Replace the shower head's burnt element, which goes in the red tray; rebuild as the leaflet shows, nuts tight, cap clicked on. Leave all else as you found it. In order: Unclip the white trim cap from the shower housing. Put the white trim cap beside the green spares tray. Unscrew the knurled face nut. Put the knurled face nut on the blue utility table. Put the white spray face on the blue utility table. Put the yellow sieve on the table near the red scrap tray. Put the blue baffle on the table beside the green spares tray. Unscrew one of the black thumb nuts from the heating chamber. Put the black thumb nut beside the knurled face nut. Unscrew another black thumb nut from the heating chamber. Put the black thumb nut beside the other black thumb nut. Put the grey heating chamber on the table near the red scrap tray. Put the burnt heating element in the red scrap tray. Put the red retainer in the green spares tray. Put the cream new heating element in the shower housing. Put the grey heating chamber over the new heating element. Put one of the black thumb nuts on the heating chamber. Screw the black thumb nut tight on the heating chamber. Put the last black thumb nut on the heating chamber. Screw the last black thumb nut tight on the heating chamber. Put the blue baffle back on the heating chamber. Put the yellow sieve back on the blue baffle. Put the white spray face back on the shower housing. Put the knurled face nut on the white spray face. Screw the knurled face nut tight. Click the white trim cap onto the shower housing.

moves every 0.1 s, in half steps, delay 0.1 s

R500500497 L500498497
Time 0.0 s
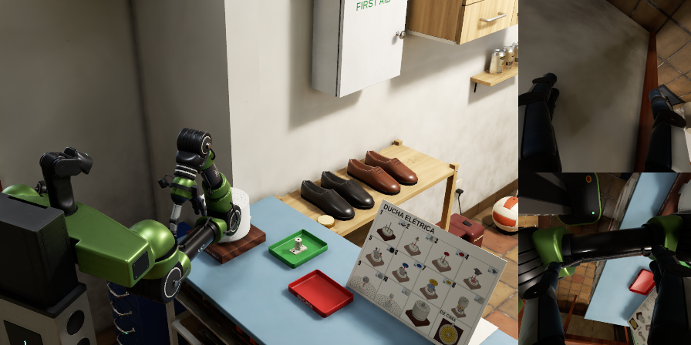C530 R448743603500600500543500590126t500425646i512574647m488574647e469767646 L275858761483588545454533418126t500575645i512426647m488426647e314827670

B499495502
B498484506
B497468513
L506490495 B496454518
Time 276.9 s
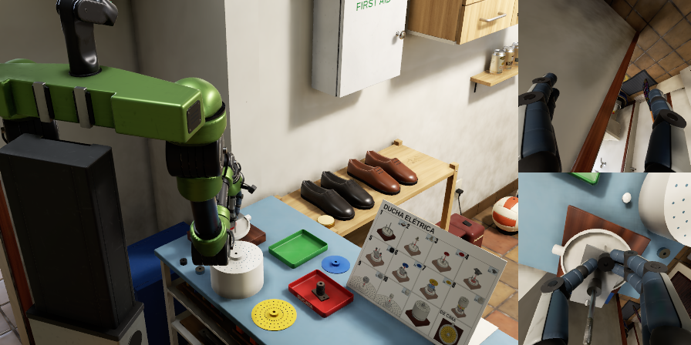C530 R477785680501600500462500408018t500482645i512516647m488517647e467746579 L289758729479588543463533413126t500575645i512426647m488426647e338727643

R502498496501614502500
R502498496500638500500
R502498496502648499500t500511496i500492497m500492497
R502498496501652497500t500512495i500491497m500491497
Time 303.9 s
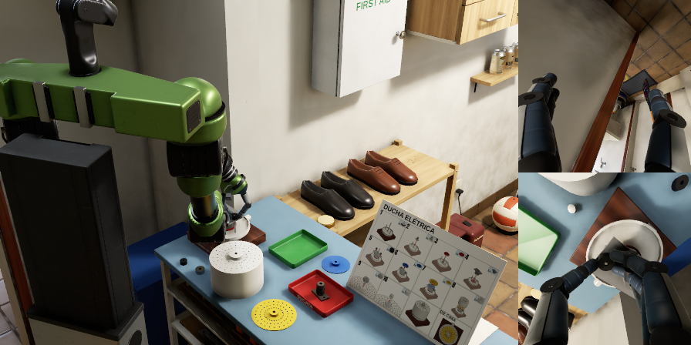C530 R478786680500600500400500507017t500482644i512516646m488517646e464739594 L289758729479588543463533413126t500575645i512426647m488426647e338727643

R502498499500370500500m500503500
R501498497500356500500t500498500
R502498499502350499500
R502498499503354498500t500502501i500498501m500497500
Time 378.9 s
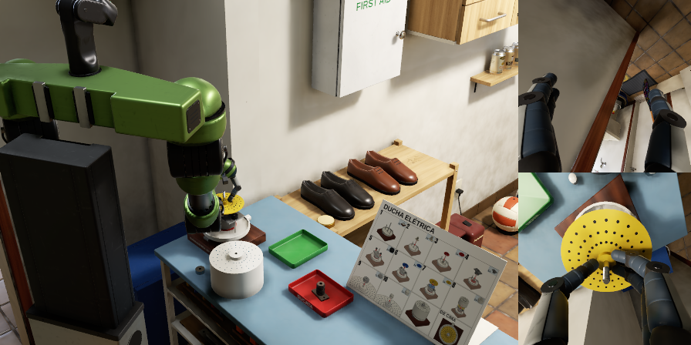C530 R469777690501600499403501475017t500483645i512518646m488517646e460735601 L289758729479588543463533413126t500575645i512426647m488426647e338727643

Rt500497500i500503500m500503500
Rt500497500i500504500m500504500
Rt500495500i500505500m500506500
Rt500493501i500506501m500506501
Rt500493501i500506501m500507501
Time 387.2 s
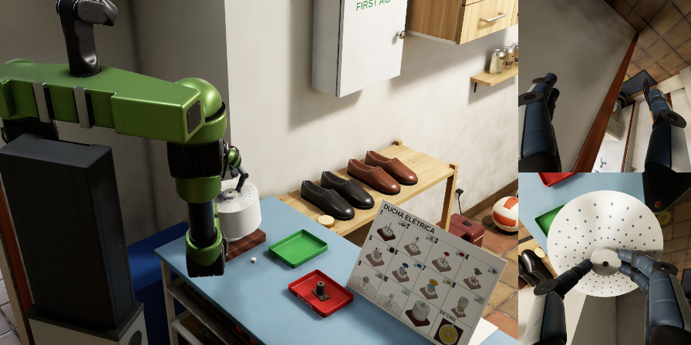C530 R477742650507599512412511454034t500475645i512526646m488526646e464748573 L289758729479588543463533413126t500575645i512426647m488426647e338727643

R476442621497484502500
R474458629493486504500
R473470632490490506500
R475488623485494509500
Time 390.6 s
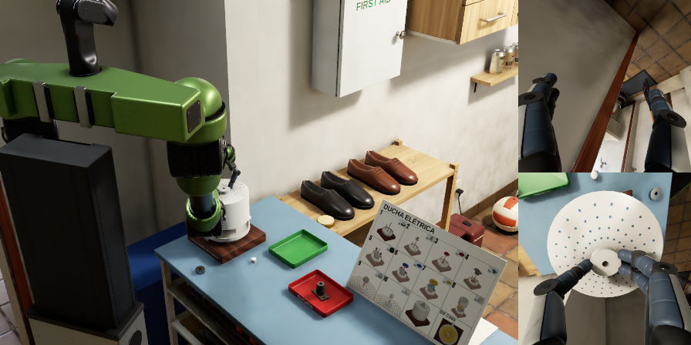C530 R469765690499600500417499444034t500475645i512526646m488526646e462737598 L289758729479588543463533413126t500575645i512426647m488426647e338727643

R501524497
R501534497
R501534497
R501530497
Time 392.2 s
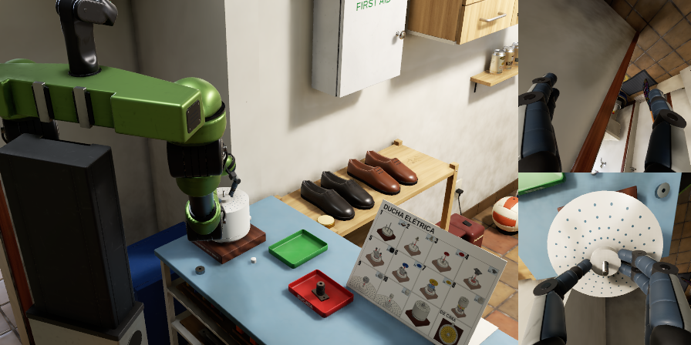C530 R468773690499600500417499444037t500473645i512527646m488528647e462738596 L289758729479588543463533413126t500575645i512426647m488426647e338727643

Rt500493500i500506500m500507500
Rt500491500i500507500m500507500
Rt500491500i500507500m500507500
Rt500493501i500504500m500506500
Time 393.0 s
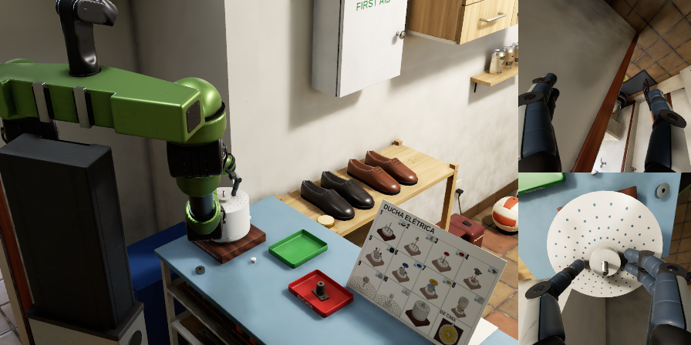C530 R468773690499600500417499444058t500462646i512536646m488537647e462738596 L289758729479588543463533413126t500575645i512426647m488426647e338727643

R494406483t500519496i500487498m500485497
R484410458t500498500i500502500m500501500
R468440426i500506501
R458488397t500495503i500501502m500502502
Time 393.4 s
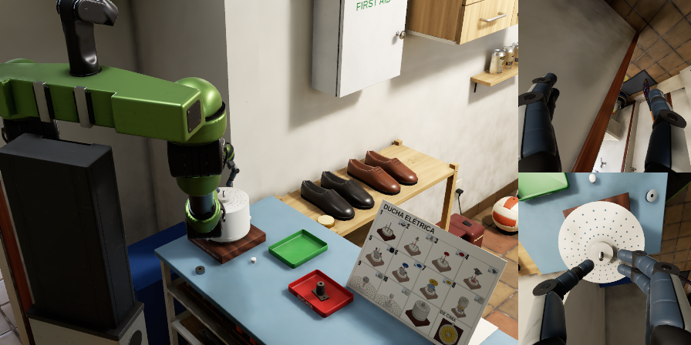C530 R467761687499600500417499444037t500473644i512528645m488528645e461737597 L289758729479588543463533413126t500575645i512426647m488426647e338727643

R451528382t500502501i500497501m500497501
R452558384
R454578392t500502500
R458594401
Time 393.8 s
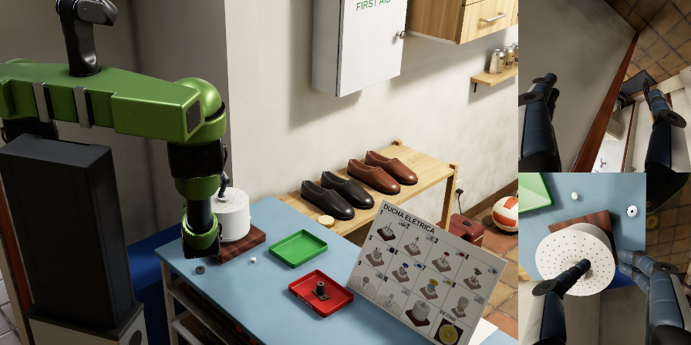C530 R459765670499600500417499444039t500472646i512528647m488528647e460744584 L289758729479588543463533413126t500575645i512426647m488426647e338727643

R462606411
R466612418500500500500
R469618423
R471618431
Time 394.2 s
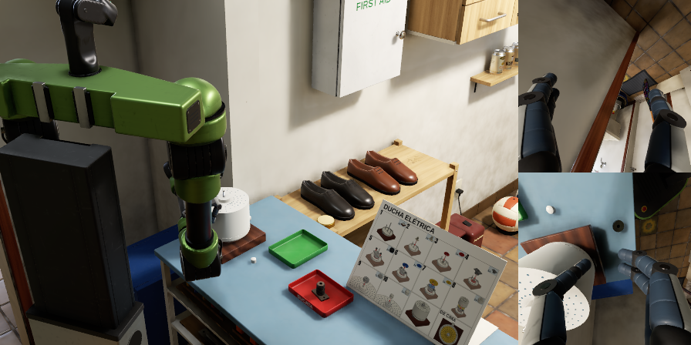C530 R453781656499600500417499444038t500472646i512527647m488527647e461749568 L289758729479588543463533413126t500575645i512426647m488426647e338727643

R477616439
R481604453
R488588470500500500500
R494562483
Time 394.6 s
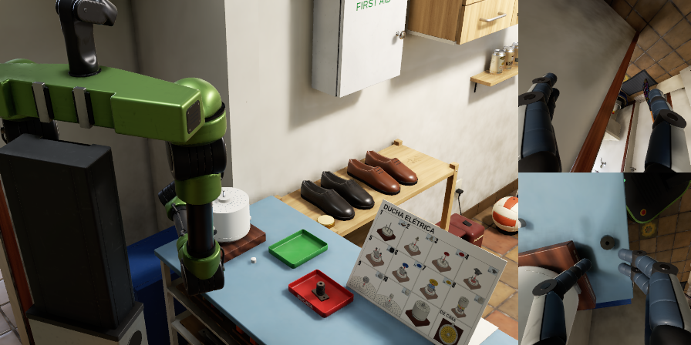C530 R449799647499600500417499444038t500472646i512527647m488527647e463751557 L289758729479588543463533413126t500575645i512426647m488426647e338727643

R499536491
hold
hold
hold
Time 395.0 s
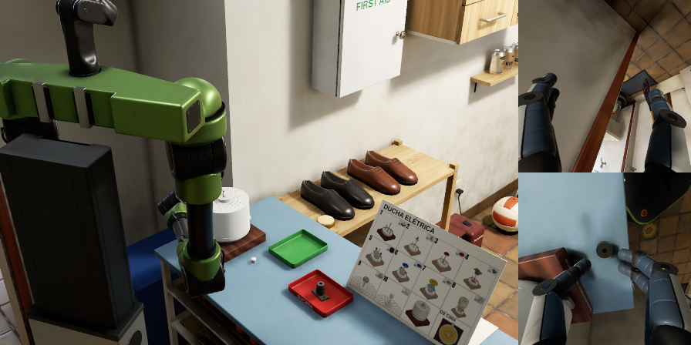C530 R449805646500600500417499444038t500472646i512527647m488527647e463751555 L289758729479588543463533413126t500575645i512426647m488426647e338727643

hold
R503520498
R505542497502500499500
R505554497
R505550497
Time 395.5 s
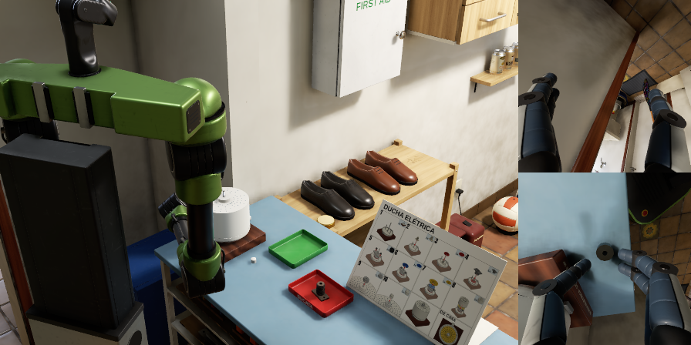C530 R449809646500600500417500444038t500472646i512527647m488527647e463751555 L289758729479588543463533413126t500575645i512426647m488426647e338727643

R503538498
R501528497
R501520497
R501514497
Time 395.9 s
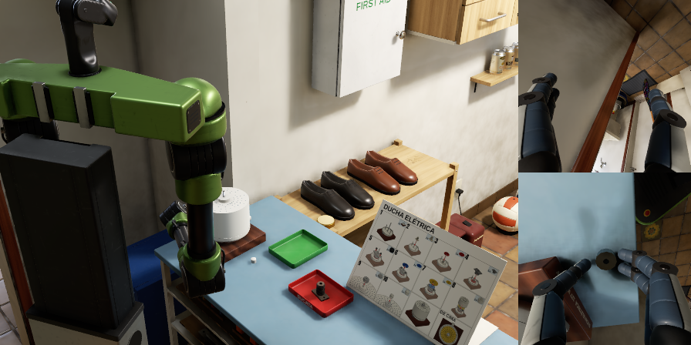C530 R449815646500600500417500444038t500472646i512527647m488527647e463751555 L289758729479588543463533413126t500575645i512426647m488426647e338727643

hold
hold
hold
Rt500505500i500496500m500495500
Ri500495500
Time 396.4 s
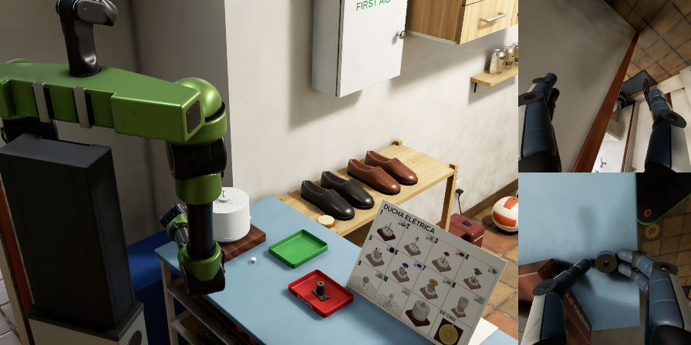C530 R449816646500600500417500444038t500472646i512527647m488527647e463751555 L289758729479588543463533413126t500575645i512426647m488426647e338727643

Rt500505500i500495500m500494500
Rt500505500i500495500m500494500
Rt500505500i500495500m500495500
Rt500505500i500495500m500494500
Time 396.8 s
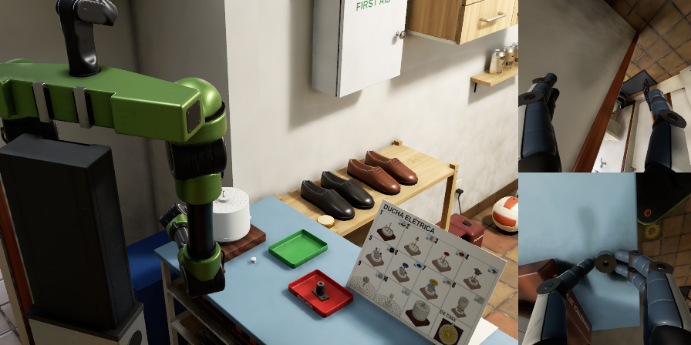C530 R449816646500600500417500444028t500477646i512522647m488521647e463751555 L289758729479588543463533413126t500575645i512426647m488426647e338727643

Rt500500499i500495500m500500499
Rt500504499i500498499m500497499
Rt500508497i500496498m500494498
Rt500513496i500494497m500491497
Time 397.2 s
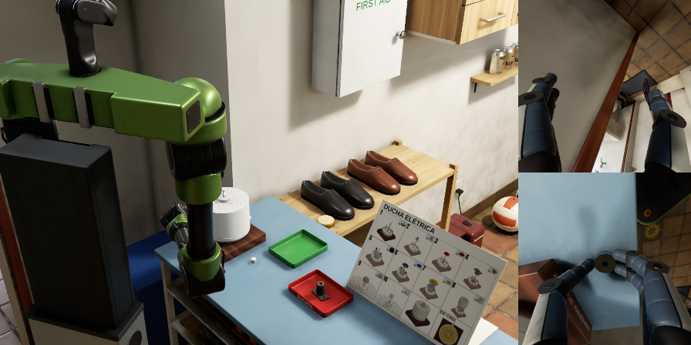C530 R449816646500600500417500444025t500478646i512519647m488520647e463751555 L289758729479588543463533413126t500575645i512426647m488426647e338727643

Rt500511497
R501498497i500493498
R501496497t500509497m500490497
hold
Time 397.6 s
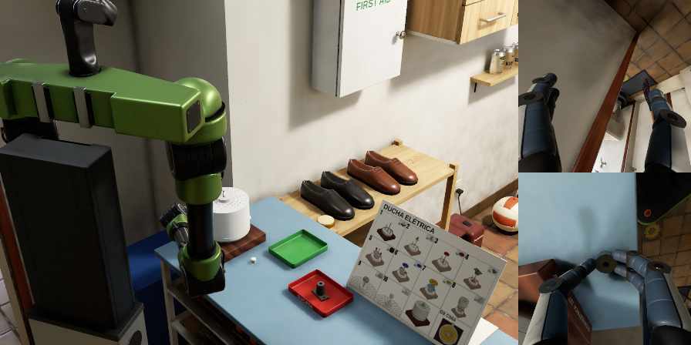C530 R449816646500600500417500444023t500480645i512519646m488520647e463751555 L289758729479588543463533413126t500575645i512426647m488426647e338727643

R501494497
hold
R502494499t500510497i500492498
R502492499
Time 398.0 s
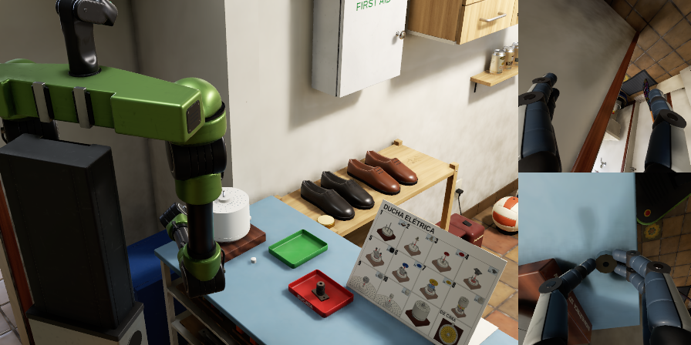C530 R449816646500600500417500444023t500480645i512519646m488520647e463751555 L289758729479588543463533413126t500575645i512426647m488426647e338727643

R502488499
R501482497t500511496
R501476497
R501470497
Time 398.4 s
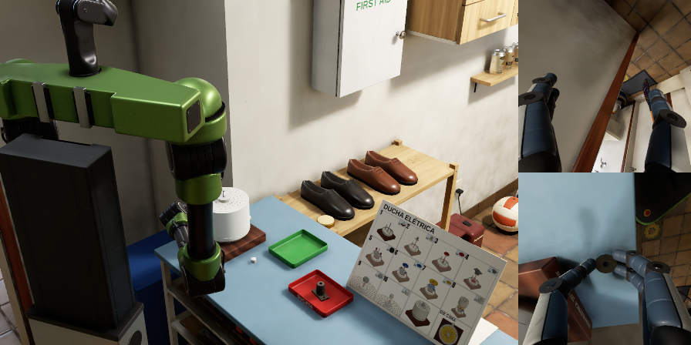C530 R449814646500600500417500444023t500480645i512519647m488520647e464751555 L289758729479588543463533413126t500575645i512426647m488426647e338727643

R501468497
R501476497
R501486497
hold
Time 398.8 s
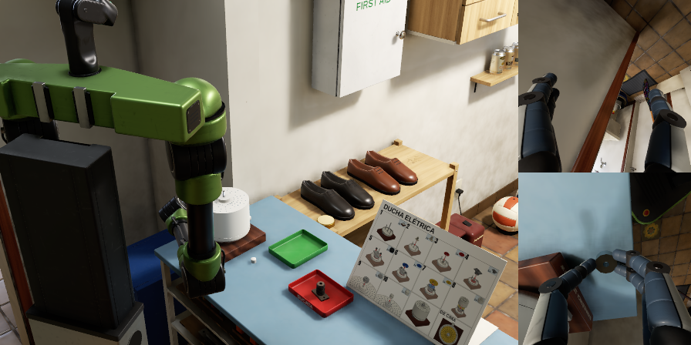C530 R449810646500600500417500444022t500480645i512519647m488520647e464751554 L289758729479588543463533413126t500575645i512426647m488426647e338727643

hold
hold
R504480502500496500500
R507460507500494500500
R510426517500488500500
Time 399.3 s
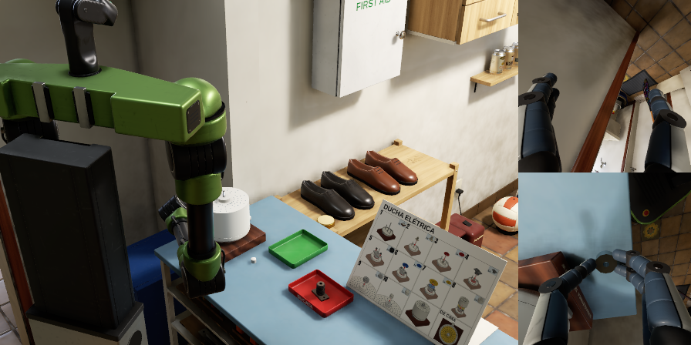C530 R449809646500600500417500444022t500480645i512519647m488520647e464751554 L289758729479588543463533413126t500575645i512426647m488426647e338727643

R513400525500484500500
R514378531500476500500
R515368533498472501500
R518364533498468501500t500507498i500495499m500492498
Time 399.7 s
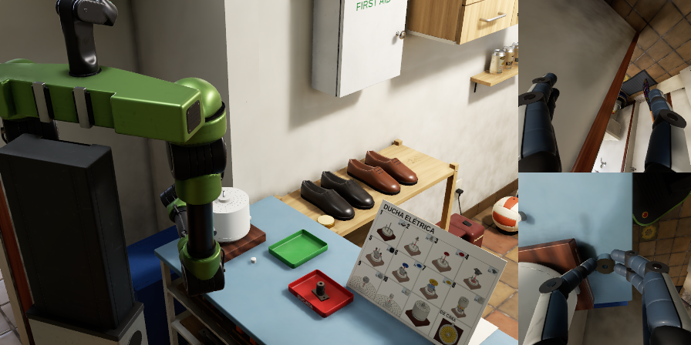C530 R451796650500600500422500437013t500485643i512515645m488516646e463751557 L289758729479588543463533413126t500575645i512426647m488426647e338727643

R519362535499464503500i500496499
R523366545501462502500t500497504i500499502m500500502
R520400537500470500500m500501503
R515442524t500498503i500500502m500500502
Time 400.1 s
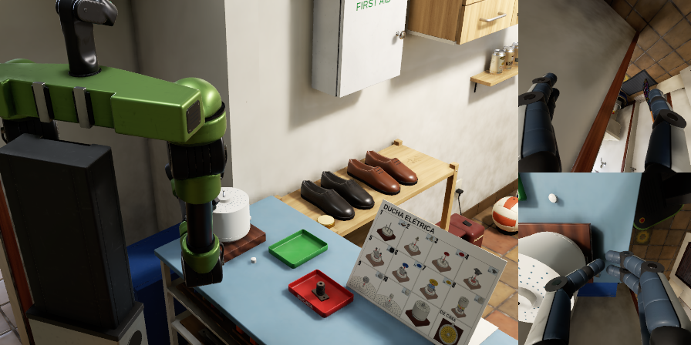C530 R453775656499600500435499424001t500491642i512510644m488509644e462750564 L289758729479588543463533413126t500575645i512426647m488426647e338727643

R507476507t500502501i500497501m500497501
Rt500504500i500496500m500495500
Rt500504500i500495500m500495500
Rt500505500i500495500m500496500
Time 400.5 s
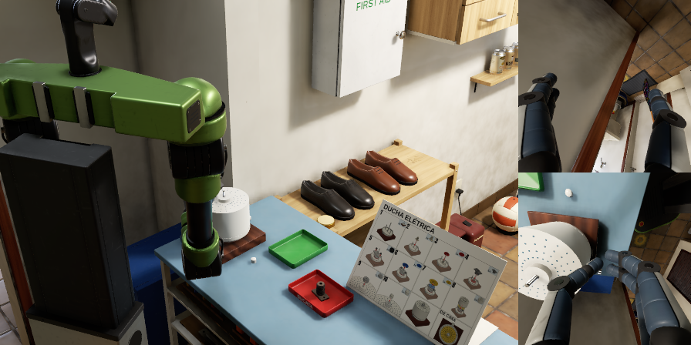C530 R455767659499600499441499419001t500490645i512509647m488508647e461749569 L289758729479588543463533413126t500575645i512426647m488426647e338727643

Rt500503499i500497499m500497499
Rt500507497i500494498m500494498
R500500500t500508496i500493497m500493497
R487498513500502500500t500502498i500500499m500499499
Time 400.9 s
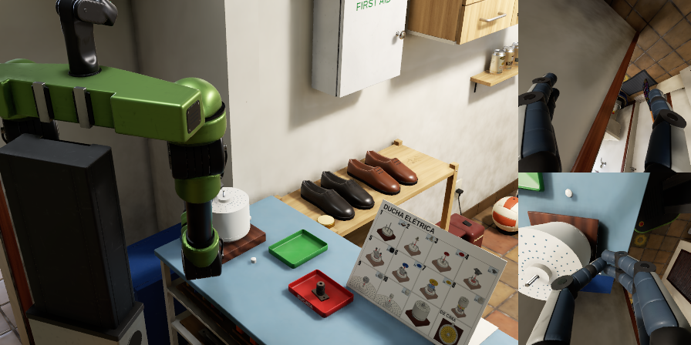C530 R455767659499600499441499419000t500495644i512504646m488504646e461749569 L289758729479588543463533413126t500575645i512426647m488426647e338727643

R469498531500504500500t500489500i500511500m500511500
R447498556500508500500t500481502i500519501m500519501
R430502576500512500500t500482502i500518501m500518501
R420514587502518499500
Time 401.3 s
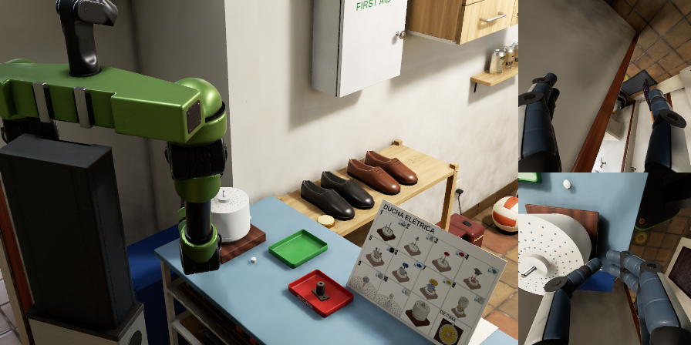C530 R450767665499600499439499421014t500484645i512515646m488515646e460748573 L289758729479588543463533413126t500575645i512426647m488426647e338727643

R415530590502520499500
R422556583503522501500
R432578573503524501500
R446600557503524501500
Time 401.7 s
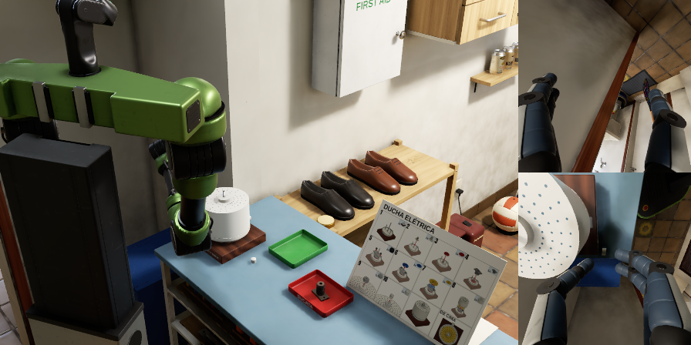C530 R437773679500600499431499428030t500476646i512523647m488523647e453742587 L289758729479588543463533413126t500575645i512426647m488426647e338727643

R459614544503522501500
R466616533503520501500
R474610526503516501500
R479592520503512501500
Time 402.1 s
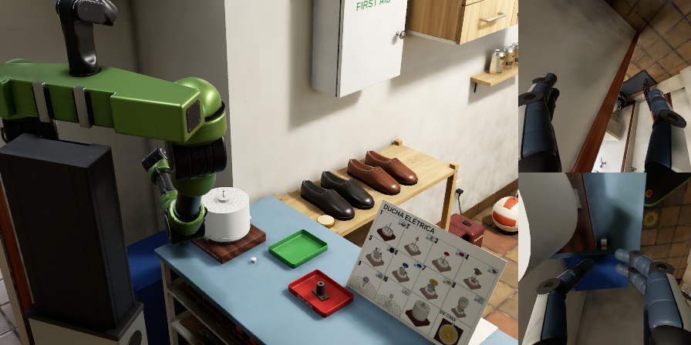C530 R430790687500600499422500437030t500476646i512523647m488523647e448737594 L289758729478588543463533413126t500575645i512426647m488426647e338727643

R485572514502508499500
R491544508
hold
R499508498501502502500
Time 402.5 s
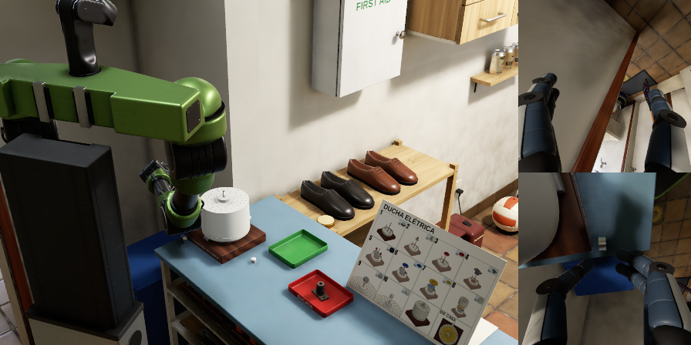C530 R428801689501600500420500440030t500476646i512523647m488523647e445733599 L289758729479588543463533413126t500575645i512426647m488426647e338727643

R501502497
hold
hold
R496502490502500496500t500496500i500504500m500504500
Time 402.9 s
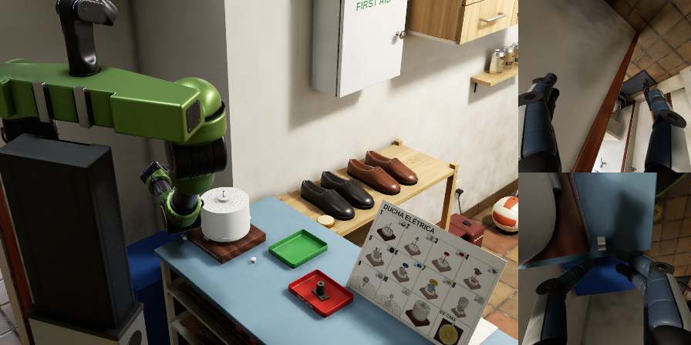C530 R427802690500600500419500441030t500476646i512523647m488523647e445733599 L289758729479588543463533413126t500575645i512426647m488426647e338727643

R488506481506500494500t500488500i500512500m500512500
R479514466509500488500t500483500i500517500m500517500
R474518457512502485500
R473520456511502484500
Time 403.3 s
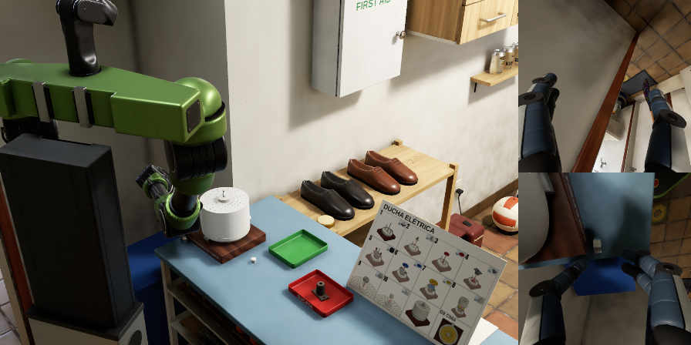C530 R425804687504600503419505441054t500464646i512535647m488535647e444734597 L289758729479588543463533413126t500575645i512426647m488426647e338727643

R477522458510502486500
R483522473
R492522484
R499518494
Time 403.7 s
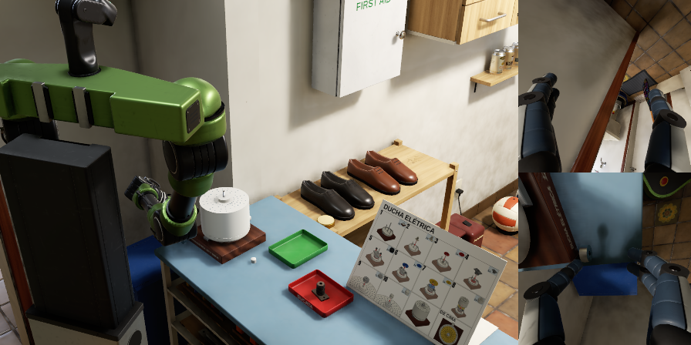C530 R422807682511599508419513442064t500459646i512540647m488540647e442737592 L289758729479588543463533413126t500575645i512426647m488426647e338727643

R501512497
R502508496
hold
hold
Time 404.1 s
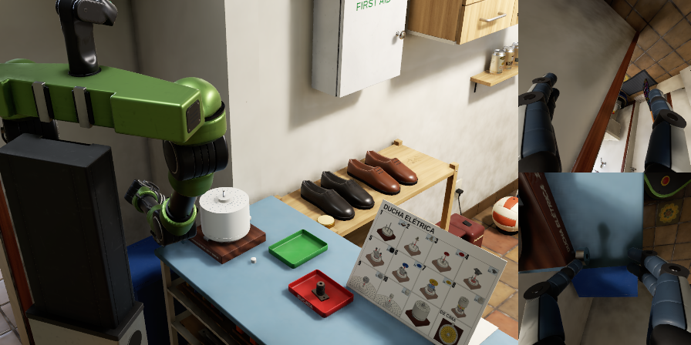C530 R422810681511599508419514442064t500459646i512540647m488540647e442736592 L289758729479588543463533413126t500575645i512426647m488426647e338727643

hold
R501498497
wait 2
R501500497
R501502497501500497500
R501504497
R501504497
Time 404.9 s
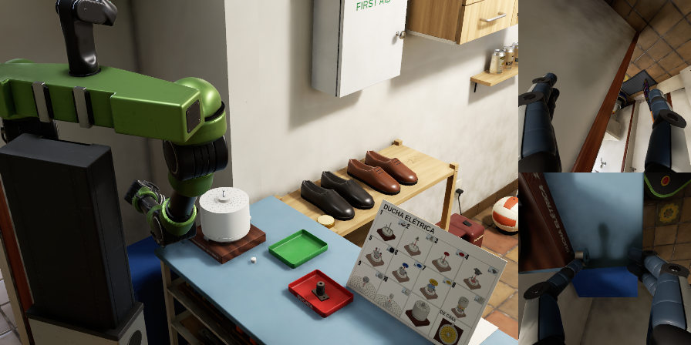C530 R422810681511599508419514442064t500459646i512540647m488540647e442736592 L289758729479588543463533413126t500575645i512426647m488426647e338727643

R501504497500500500500
hold
R500500496
R497498495
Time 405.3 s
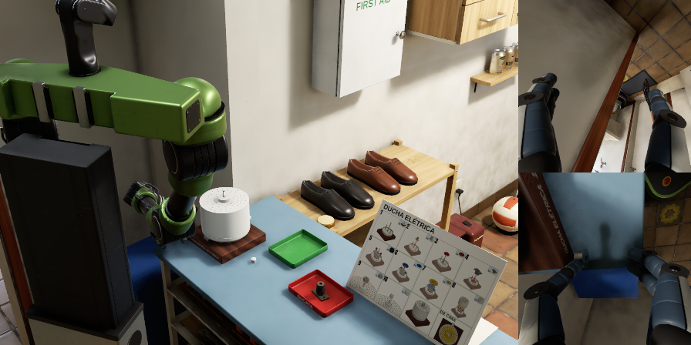C530 R422811681512599508420514442064t500459646i512540647m488540647e441736593 L289758729479588543463533413126t500575645i512426647m488426647e338727643

R495498491
R492498491
R491500489
R491500489
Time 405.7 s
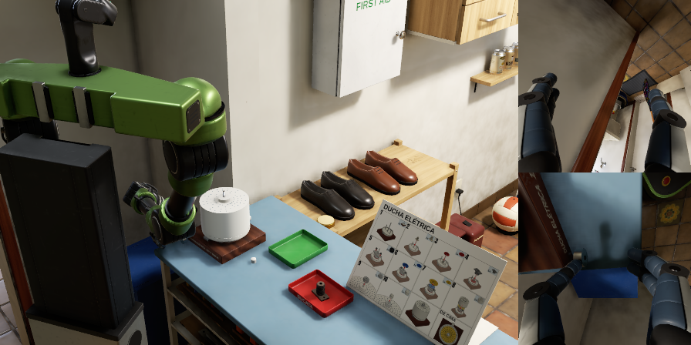C530 R421811681512599508420515442065t500458646i512540647m488540647e441736592 L289758729479588543463533413126t500575645i512426647m488426647e338727643

R491500489t500501499
R491502489
R491502489
R491502489t500502500
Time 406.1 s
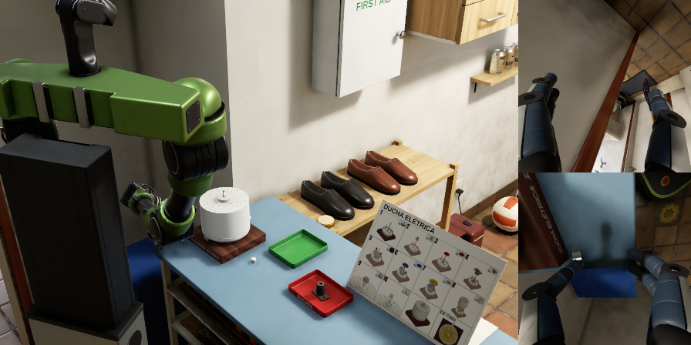C530 R419810679512599508420515442065t500458645i512540647m488540647e440736592 L289758729479588543463533413126t500575645i512426647m488426647e338727643

R492502491
R492502491
R495502491t500500501
R495500491t500505501i500496500m500496500
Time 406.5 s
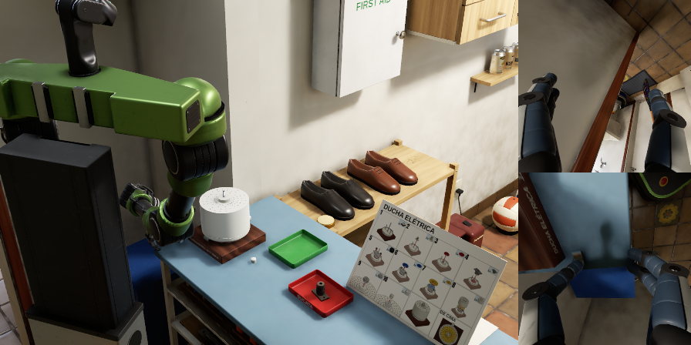C530 R417811678512599508420515442063t500460645i512540647m488540647e440736591 L289758729479588543463533413126t500575645i512426647m488426647e338727643

R497492495i500495500m500495500
R500484496500498500500t500509500i500491500m500491500
R506482501498486501500t500502500i500499500m500499500
R513484506495472503500t500506499i500496500m500496500
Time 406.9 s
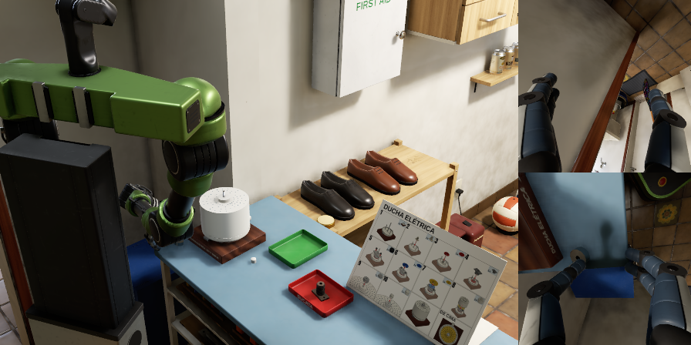C530 R417810678512599508420514442054t500465646i512536647m488536647e440736591 L289758729479588543463533413126t500575645i512426647m488426647e338727643

R520486509493462504500t500505500i500495500m500495500
R522486512494456506500i500495500m500495500
R522488512494454506500i500495500m500495500
R522488512494452506500t500502500i500498500m500498500
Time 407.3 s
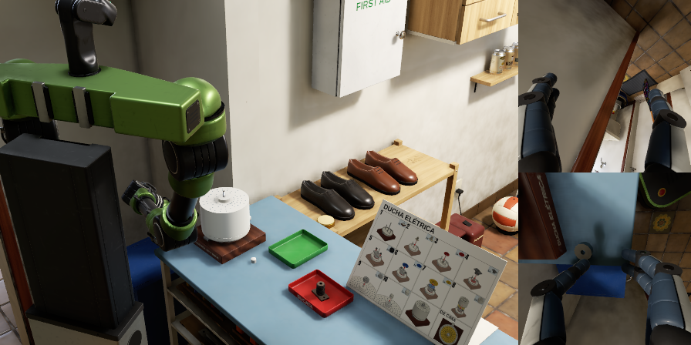C530 R419808679509599507430511429043t500471645i512531647m488531647e443739588 L289758729479588543463533413126t500575645i512426647m488426647e338727643

R522490512493452504500t500507498i500495499m500495499
R522488512493452504500t500501500i500498500m500498500
R522488512493454504500t500499500
R522490512494454506500
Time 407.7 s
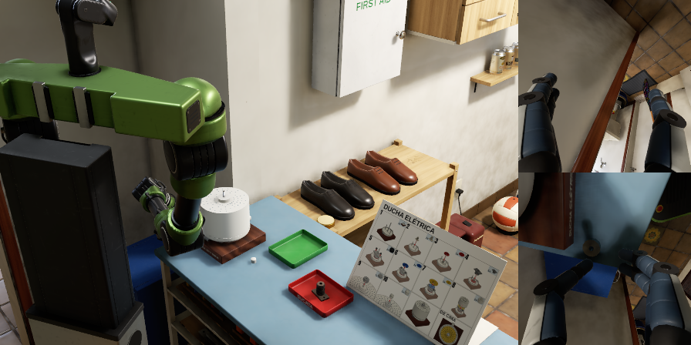C530 R422807681505600504451506413035t500475645i512527646m488527646e448741586 L289758729479588543463533413126t500575645i512426647m488426647e338727643

R520488513494454506500
R519490512494456506500
R514492508496468505500
hold
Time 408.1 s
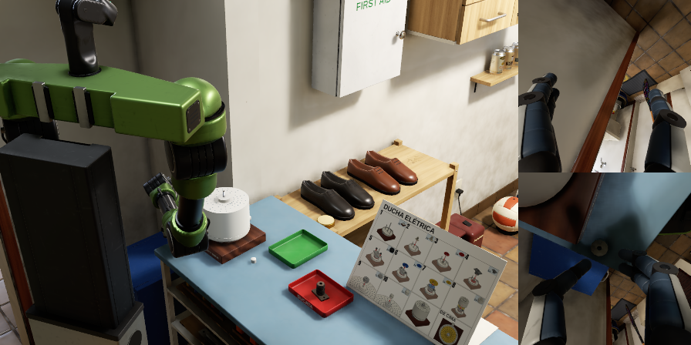C530 R425805684501600501473502404038t500472645i512527647m488527647e451742585 L289758729479588543463533413126t500575645i512426647m488426647e338727643

R504496500
R502496499500498500500
hold
R501498497
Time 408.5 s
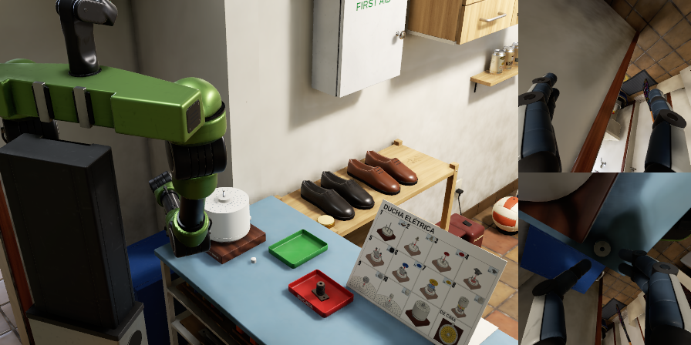C530 R425805684500600500481500402038t500472645i512527647m488527647e452742585 L289758729479588543463533413126t500575645i512426647m488426647e338727643

hold
R504502500500502496500
R508502502499504494500
R509502504498506492500
R509506504498506492500
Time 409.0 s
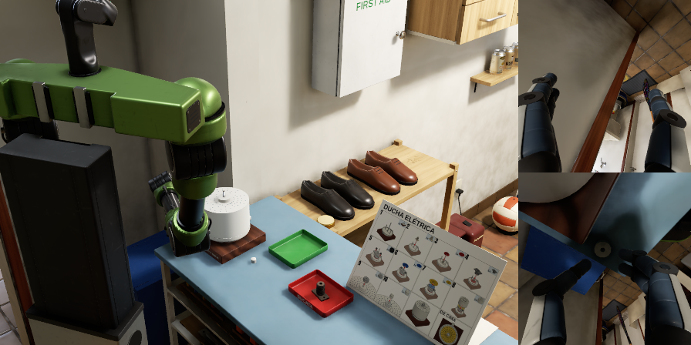C530 R426805685502600500480500402038t500472645i512527647m488527647e452742586 L289758729479588543463533413126t500575645i512426647m488426647e338727643

R507522503
R504538500
R503548498
R502544496
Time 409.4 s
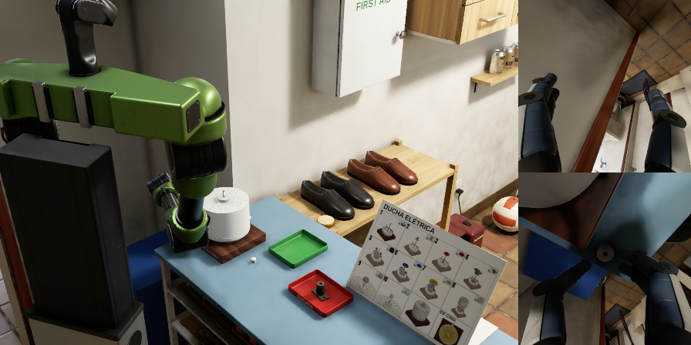C530 R427808685505600498478500402038t500472645i512527647m488527647e451741588 L289758729479588543463533413126t500575645i512426647m488426647e338727643

R501534497
R501526497
R501518497
R501512497
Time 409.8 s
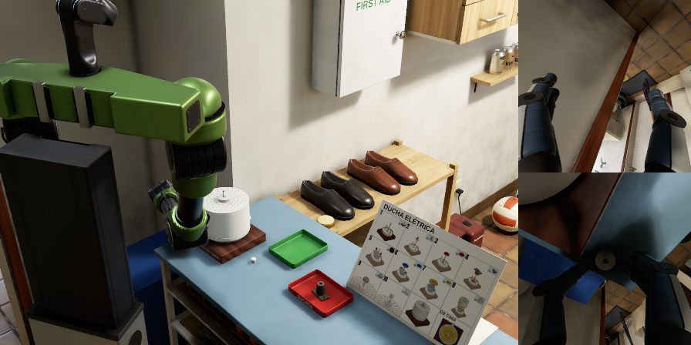C530 R427814685505600498478500402038t500472645i512527647m488527647e450740590 L289758729479588543463533413126t500575645i512426647m488426647e338727643

hold
hold
hold
Rt500504500i500496500m500495500
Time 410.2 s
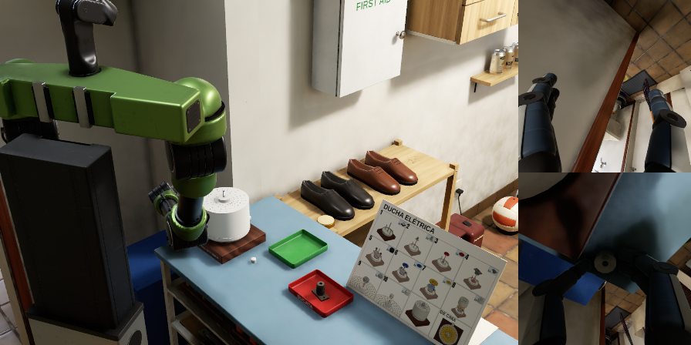C530 R427816685505600498478500402038t500472645i512527647m488527647e450740590 L289758729479588543463533413126t500575645i512426647m488426647e338727643

Ri500495500
Rt500504500i500495500m500495500
Rt500504500i500495500m500495500
Rt500504500i500495500m500495500
Rt500504500i500495500m500495500
